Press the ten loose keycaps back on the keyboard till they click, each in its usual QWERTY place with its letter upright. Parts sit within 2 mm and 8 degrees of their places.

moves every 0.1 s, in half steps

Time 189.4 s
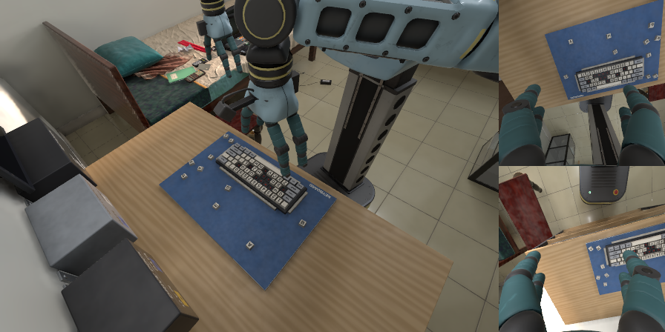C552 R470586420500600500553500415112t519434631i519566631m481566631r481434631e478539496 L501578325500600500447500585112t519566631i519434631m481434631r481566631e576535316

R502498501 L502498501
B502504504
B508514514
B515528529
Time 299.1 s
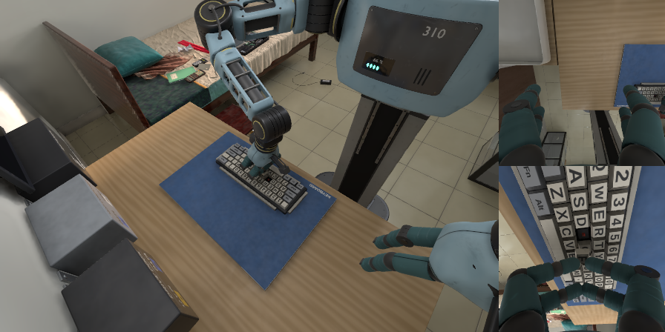C552 R493640357482596520426500433005t519490610i519511610m481506608r481494608e471558409 L543578263500600500427500568112t519566631i519434631m481434631r481566631e618536276

R514502475
hold
hold
hold
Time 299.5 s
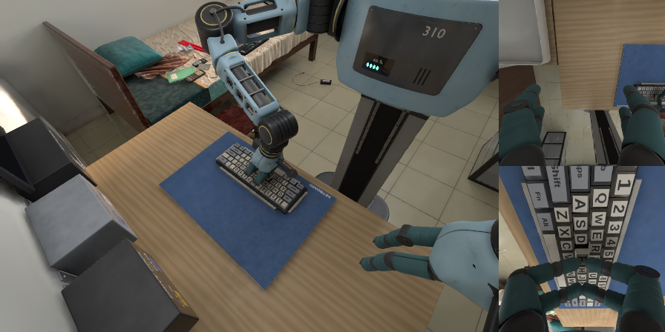C552 R495640353481597518431500428005t519490610i519511610m481506608r481494608e472558406 L543578263500600500427500568112t519566631i519434631m481434631r481566631e618536276

hold
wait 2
R502504503
R502510503498498501500
R502514503
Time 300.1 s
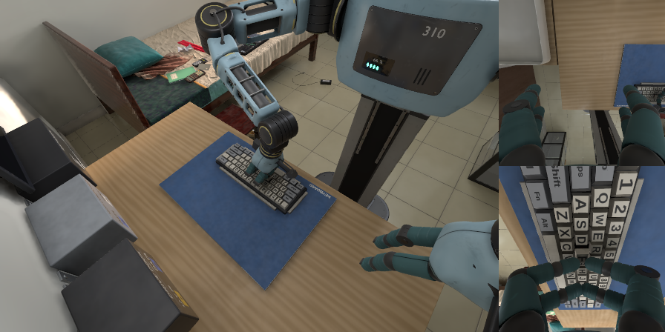C552 R495641354481597518431500427005t519490610i519511610m481506608r481494608e472559406 L543578263500600500427500568112t519566631i519434631m481434631r481566631e618536276

R502516503
R501512502500500500500
R501508502
hold
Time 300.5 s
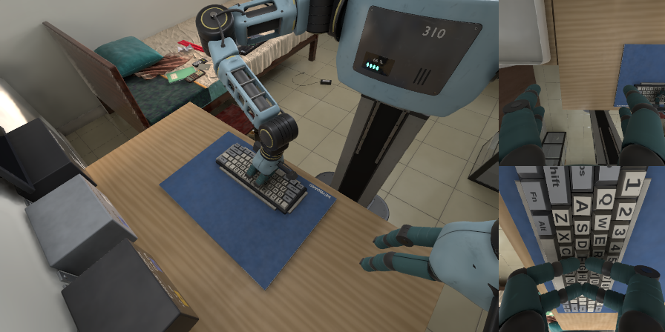C552 R495643354481597518432500427005t519490610i519511610m481506608r481494608e472560406 L543578263500600500427500568112t519566631i519434631m481434631r481566631e618536276

R501502502t500503498i500494496m500498498r500502498
Rt500501499i500498498m500499499r500501499
Rt500499500i500501500m500501500r500499500
Rt500497500i500503500m500503500r500497500
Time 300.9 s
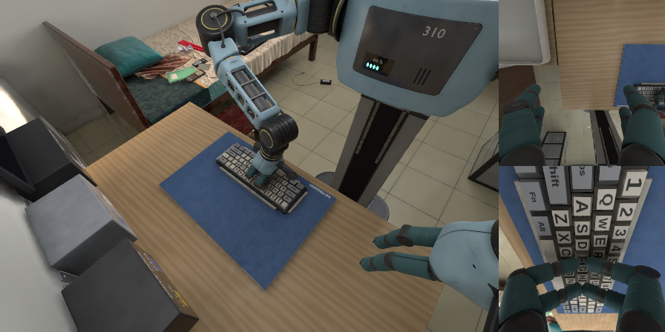C552 R495644354481597518432500427005t519490610i519511610m481507608r481493608e472560406 L543578263500600500427500568112t519566631i519434631m481434631r481566631e618536276

hold
Rm500503500r500497500
hold
R498496501
R498492501t500506499i500495499m500496501r500504501
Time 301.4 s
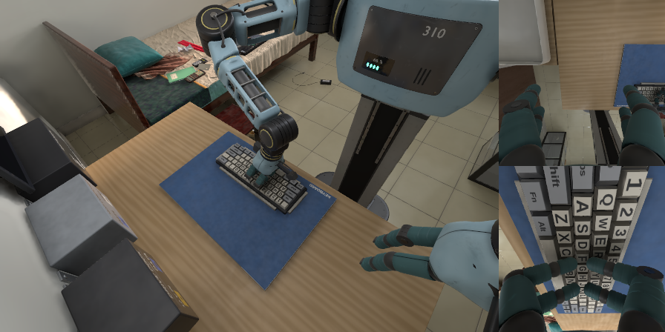C552 R495644354481597518432500427010t519487610i519513610m481510608r481490608e472560406 L543578263500600500427500568112t519566631i519434631m481434631r481566631e618536276

R498490501m500496501r500504501
Rt500506500i500494500m500496501r500504501
Rt500504500i500495500m500496500r500504500
Rt500503500i500495500m500497500r500503500
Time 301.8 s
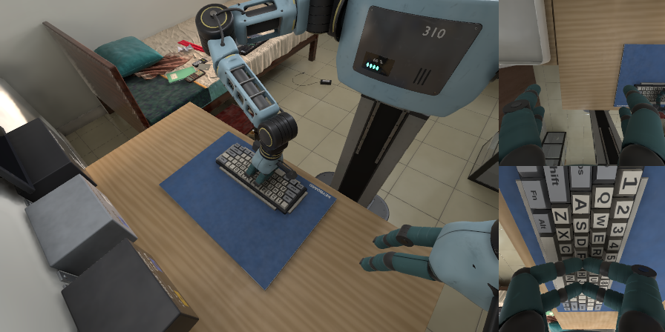C552 R495642354481597518431500427000t519494610i519508609m481507610r481493610e472559406 L543578263500600500427500568112t519566631i519434631m481434631r481566631e618536276

Rt500502498i500497498m500497498r500503498
Rt500502498m500496497r500504497
hold
Rt500502499
Ri500497498
hold
R501502502i500498498m500497498r500503498
R501508502
R501514502t500501499
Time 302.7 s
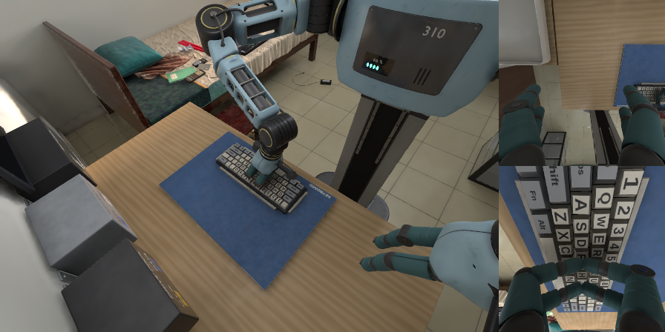C552 R495643354481597518432500427000t519495609i519507609m481506609r481494610e472559406 L543578263500600500427500568112t519566631i519434631m481434631r481566631e618536276

R501518502
R501520502t500502499i500497498m500496497r500504497
R501522502t500503498i500495497m500494495r500506495
R501522502t500503499i500494498m500493495r500507495
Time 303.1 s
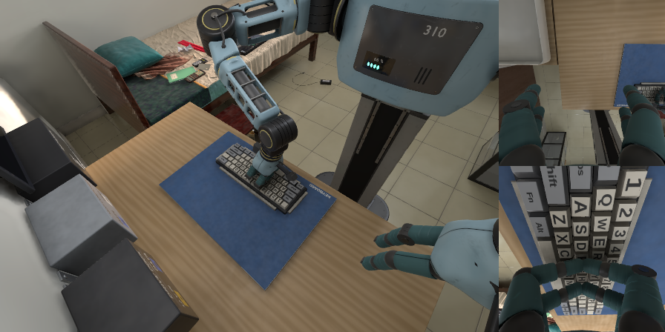C552 R495644353481597517432499427000t519496606i519507606m481506609r481494609e472560406 L544578263500600500427500568112t519566631i519434631m481434631r481566631e618536276

Rt500503500
hold
hold
R501506504
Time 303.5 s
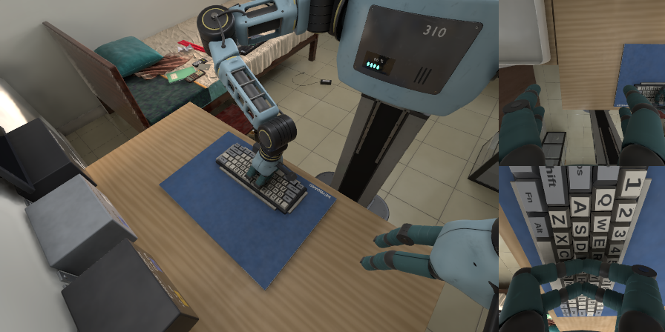C552 R495645353482597516431499427000t519496606i519507606m481505609r481494609e472561406 L544578263500600500427500568112t519566631i519434631m481434631r481566631e618536276

R501492504m500494496
R500470503t500495506i500502505m500501502r500499502
R497444502501500502500t500481511i500518511m500518509r500482509
R490420503499500498500t500473510i500528511m500531510r500470510
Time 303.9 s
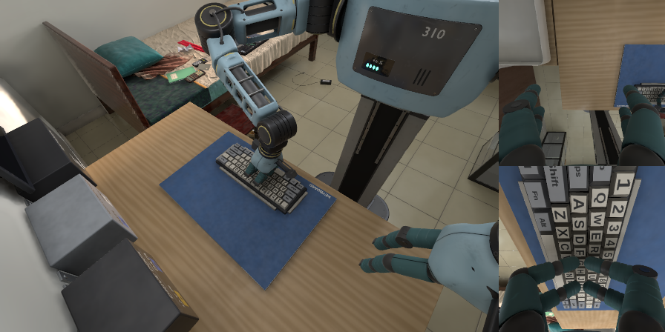C552 R494639353481597517432499427014t518485615i519515614m481513614r481486614e472559407 L543578262500600500427500568112t519566631i519434631m481434631r481566631e618536276

R482406506495500494500t500472507i500527508m500529508r500471508
R469400505491500491500i500518504
R462400505489500488500
R456406504489500488500
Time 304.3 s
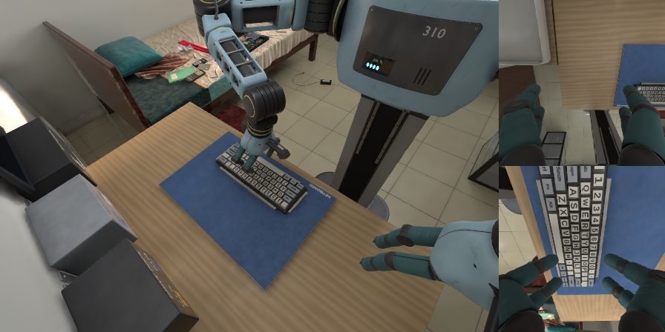C552 R490623354487598512432499427058t519462620i519537620m481537620r481463620e471553416 L543578263500600500427500568112t519566631i519434631m481434631r481566631e618536276

R456416504488500487500
R458436503488500487500e502480550
R458454503488500487500
R461476504489500488500
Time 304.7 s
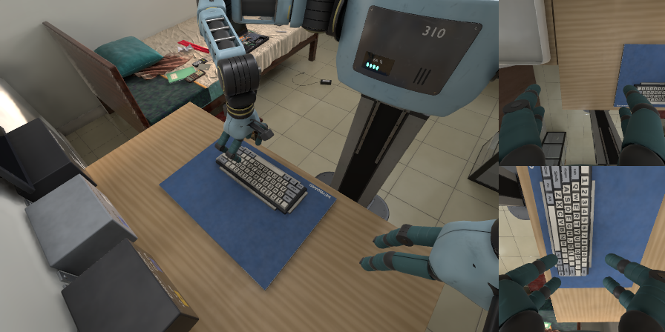C552 R482613354495600505432500427059t519462620i519538620m481538620r481462620e471549425 L543578263500600500427500568112t519566631i519434631m481434631r481566631e618536276

R465490503490500490500
R472498503491500491500
R481500501
hold
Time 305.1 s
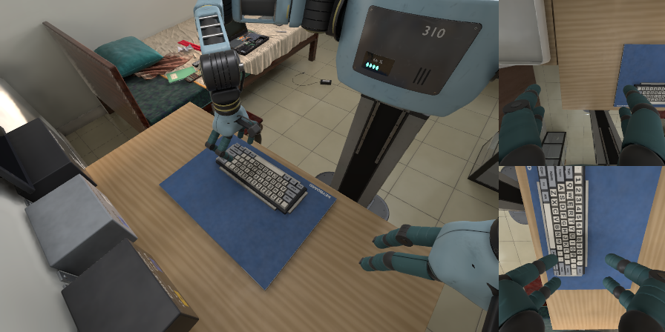C552 R478612354499600500432500427060t519462620i519538620m481538620r481462620e471550430 L543578263500600500427500568112t519566631i519434631m481434631r481566631e618536276

R497500502499500498500
hold
hold
hold
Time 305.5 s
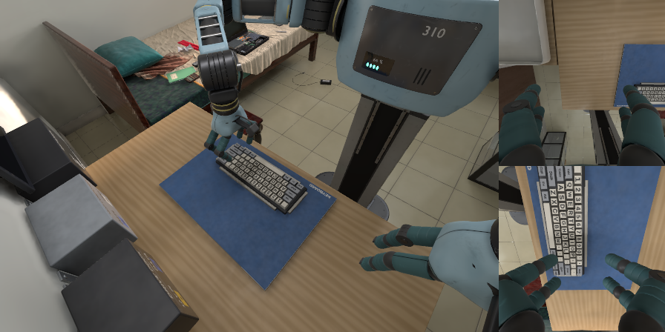C552 R477612354500600500432500427060t519462620i519538620m481538620r481462620e471550430 L543578263500600500427500568112t519566631i519434631m481434631r481566631e618536276

hold
hold
hold
hold
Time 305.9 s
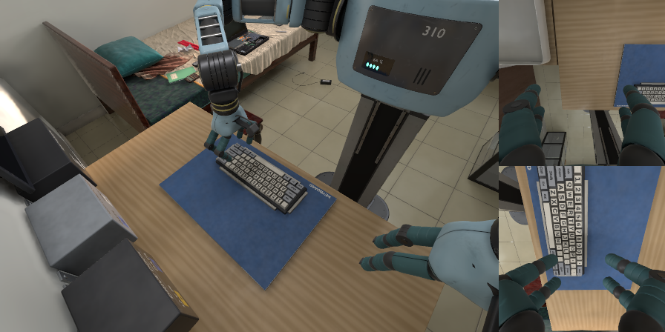C552 R477612354500600500432500427060t519462620i519538620m481538620r481462620e471550430 L543578263500600500427500568112t519566631i519434631m481434631r481566631e618536276

hold
hold
hold
hold
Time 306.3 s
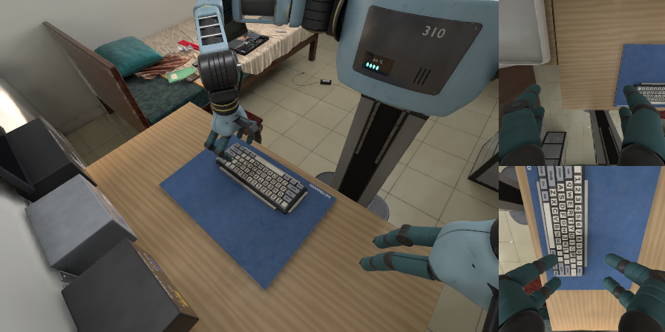C552 R477612354500600500432500427060t519462620i519538620m481538620r481462620e471550430 L543578263500600500427500568112t519566631i519434631m481434631r481566631e618536276

done
